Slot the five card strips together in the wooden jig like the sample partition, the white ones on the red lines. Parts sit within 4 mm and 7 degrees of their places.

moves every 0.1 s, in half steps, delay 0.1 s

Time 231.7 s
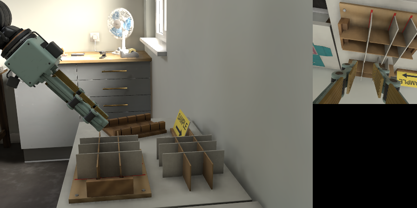C515 R465565457567573509487500599040e388386444

done
